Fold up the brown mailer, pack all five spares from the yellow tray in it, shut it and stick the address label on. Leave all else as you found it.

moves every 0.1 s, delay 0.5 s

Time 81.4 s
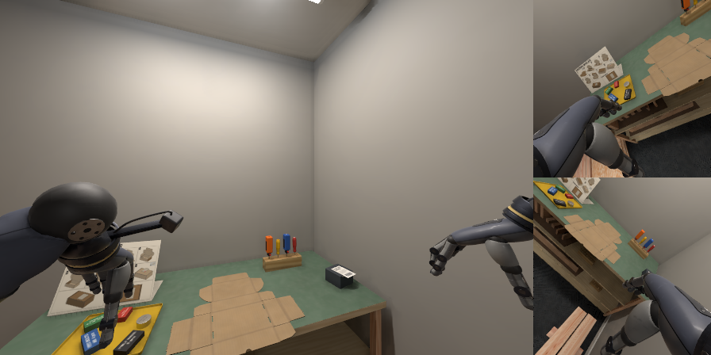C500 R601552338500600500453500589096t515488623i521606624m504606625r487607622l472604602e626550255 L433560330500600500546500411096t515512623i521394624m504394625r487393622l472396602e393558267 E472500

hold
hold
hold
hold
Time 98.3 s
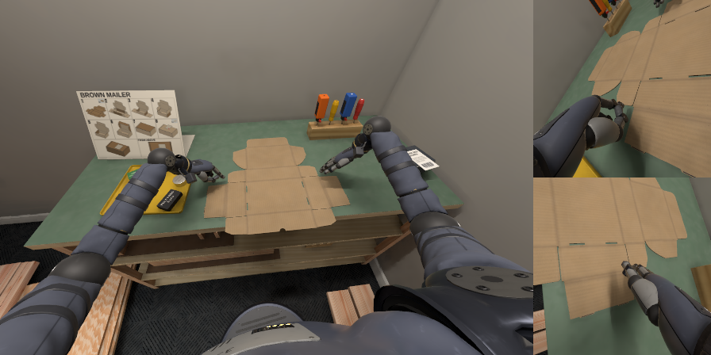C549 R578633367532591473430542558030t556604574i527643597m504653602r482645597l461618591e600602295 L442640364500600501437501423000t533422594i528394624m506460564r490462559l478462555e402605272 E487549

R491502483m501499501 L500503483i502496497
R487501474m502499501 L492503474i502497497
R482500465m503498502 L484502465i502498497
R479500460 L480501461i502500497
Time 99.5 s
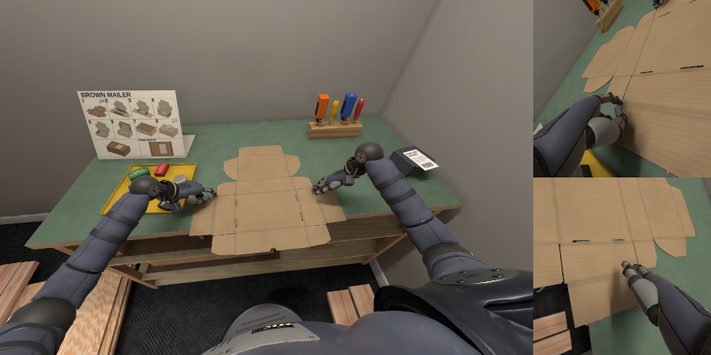C549 R568641347532591474430541559030t556604574i527643597m503653602r482645597l460621588e604610280 L435648344500600501437501422000t533422594i529389619m506460564r490462559l478462555e392610253 E487549

R516491522509494514500m504500500e504499494 L511476488498502501500i501499500
R517496528512492517500m499500500e500502495 L518480478497504500500i500500501
R513506531512491518500m497500500 L524492468496506499500i499500501
R508513533511490518500m497500499 L525499464495506499500
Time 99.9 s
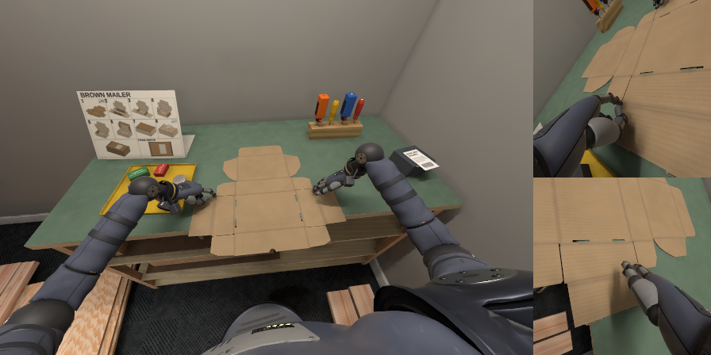C549 R568641346532591474430541559030t556604574i527643597m504653602r482645597l460621588e604610279 L434647344501600501437501422000t533422594i529389620m506460564r490462559l478462555e392610252 E487549

R505517535510489517500 L524499465494506498500
R503520535510489517500 L524499465494507498500
R502522535509489517500m499501500 L524500465494507499500
R499525531508491517500 L525500464494506499500
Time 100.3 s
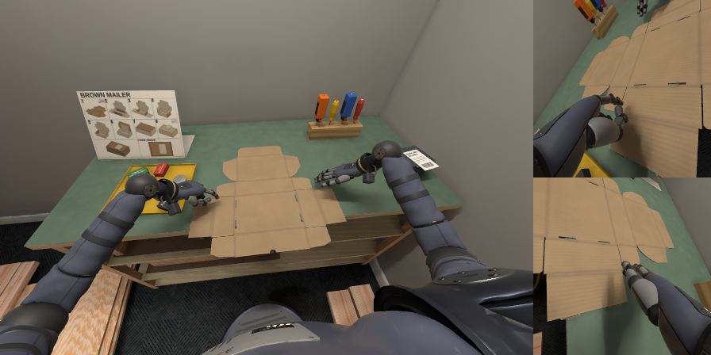C549 R572640356514599490418517555029t556604574i527643597m507653603r482645597l460621588e605610278 L440640336500600498434498425000t533422594i530389621m506460564r490462559l478462555e390609252 E487549

R495527525508493515500 L526500464495506498500
R492525514506496510500 L526500464495506498500
R491519505503499504500 L526502466495506499500
R495511500 L523511471496504499500
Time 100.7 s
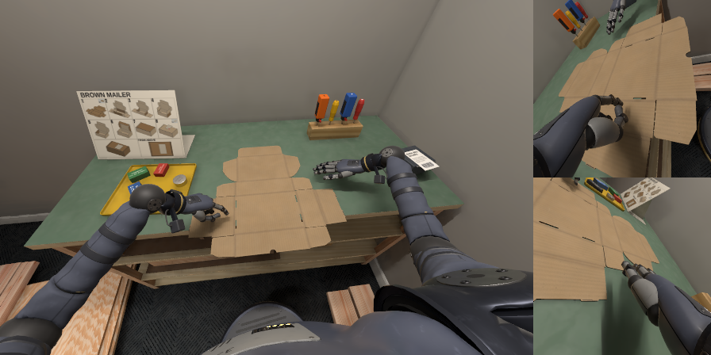C549 R574648372487599504410487541029t556604574i527643597m505653602r482645597l460621588e599611284 L451640320502599490427494432000t533422594i529390621m506460564r490462559l478462555e389611247 E487549

L520520478498502499500
L512521488499501500500
R500500500l500499500 L504519497
L500519501
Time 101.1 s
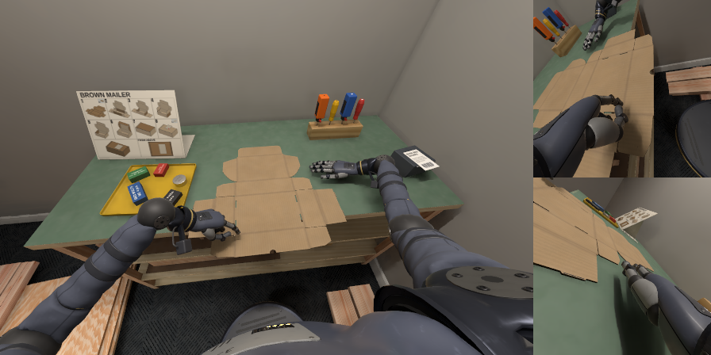C549 R570658381467594511411466531030t556604574i527643597m504654602r482645597l460621588e590608297 L463640304502598482421491440000t533422594i529390621m506460564r490462559l478462555e390613243 E487549

L499518502
Rl499504495 L499511501
R497500500 Li500501500
R485500501
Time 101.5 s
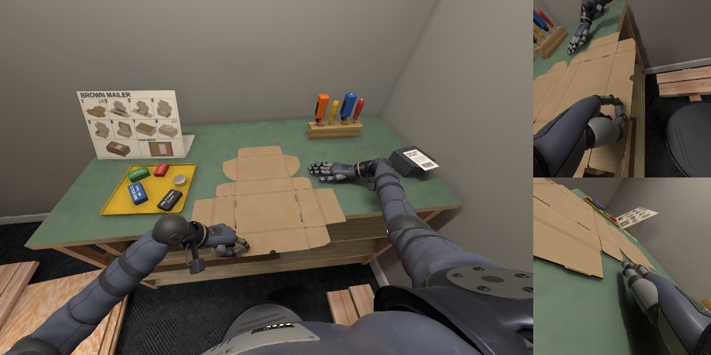C549 R569660381468594512411466531030t556604574i527643597m504654602r482645597l460621588e588609298 L469648297502598480419490443000t533422594i529390621m506460564r490462559l478462555e393617240 E487549

R471500503 Li500502500
R464500504
R463500504
R463500504 Li499502501
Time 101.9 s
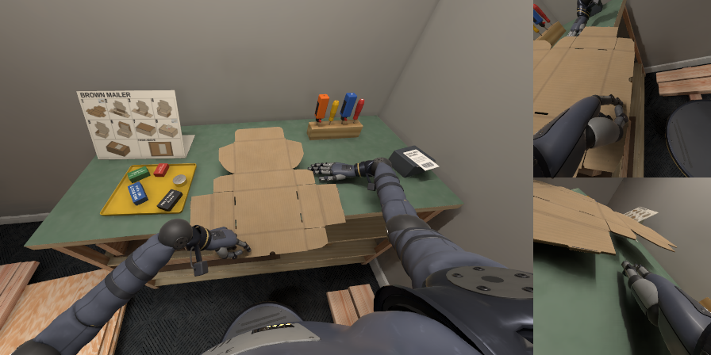C549 R569660381468594512411466531030t556604574i527643597m504654602r482645597l461619590e588609298 L469653297502598479419490443000t533422594i529389621m506460564r490462559l478462555e394618238 E487549

R464500504 Li499501501
R464500504500500501500
R466499504 Li499501501
R479499502
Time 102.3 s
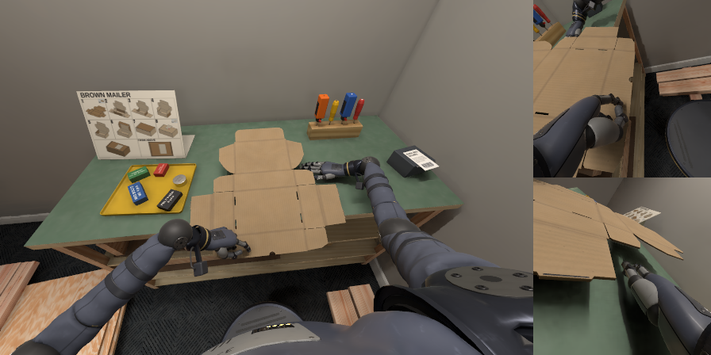C549 R557660383468594512411466531030t556604574i527643597m504654602r482645597l460620588e584612297 L469653297502598480419490443000t533422594i529390621m506460564r490462559l478462555e394618238 E487549

R493500500
hold
hold
L500493500
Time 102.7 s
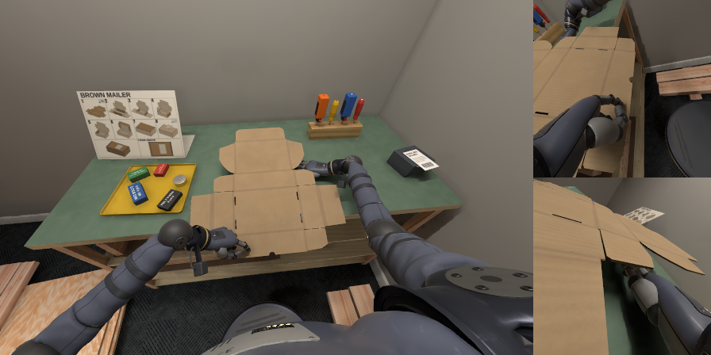C549 R541660385467594511411466531030t556604574i527643597m504654602r482645597l460620588e578615297 L469653297502598480419490443000t533422594i529391621m506460564r490462559l478462555e394618238 E487549

L500486499i499500500
L500482499
Rt502499500m500501498 L501481500501499500500
Rt500501500 L507476505504494501500i501499499
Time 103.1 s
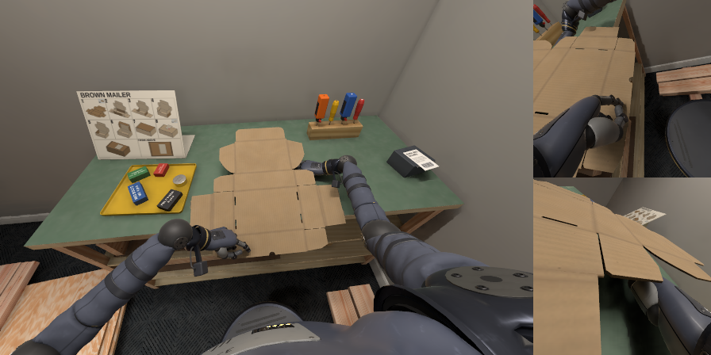C549 R537660385467594512411465531030t556604574i527643597m504654602r482645597l460621588e575616297 L469653297502598480419490443000t533422594i529391622m506460564r490462559l478462555e394618238 E487549

Rm500500499 L513474511508489502500
Rm500499501 L519483518512486501500
L522496524515484498500
Rm500499502 L523503528515484496500
